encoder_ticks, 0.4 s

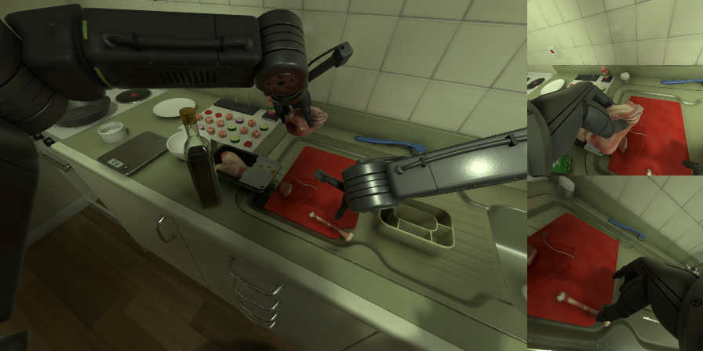R joints 126 42 -134 134 62 -78 139, 450 -194 85, 10 10 -99, 73 -68 0, 42, tips 12 1 106, 18 78 107, 4 34 71, -9 34 51, -18 33 46. L joints 120 16 -99 98 76 -66 111, 538 -83 268, 10 -46 -88, -98 -21 0, 3, tips 15 -25 104, 19 -42 106, 5 -40 106, -11 -39 102, -24 -40 91. Torso joints 748. Base. Head 1 44. Camera 136 0 492, 72 1 -70, 2 -100 0
3483,2522,520,3577,2756,1157,3632,42,12,1,106,18,78,107,4,34,71,-9,34,51,-18,33,46,3410,2233,924,3160,2916,1298,3308,3,15,-25,104,19,-42,106,5,-40,106,-11,-39,102,-24,-40,91,748,0,0,2048,2059,2549

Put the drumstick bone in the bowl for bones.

3483,2522,520,3577,2756,1157,3632,59,12,-11,104,13,89,104,5,36,63,-9,34,54,-18,33,48,3410,2233,924,3160,2916,1298,3307,0,16,-53,93,15,-24,97,4,-32,101,-10,-36,101,-23,-39,92,748,0,0,2048,2060,2549
